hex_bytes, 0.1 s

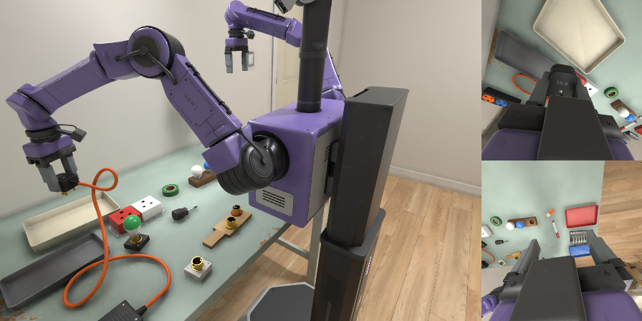R -17 106 1164, 0 100 0, 63 0 78, 94. L -484 326 587, 2 100 0, 26 -1 97, 47. Base. Camera 511, -1 43 90, 100 3 0

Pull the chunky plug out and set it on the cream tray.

8008008008008008000008B48638CF8007FD79499F800800800
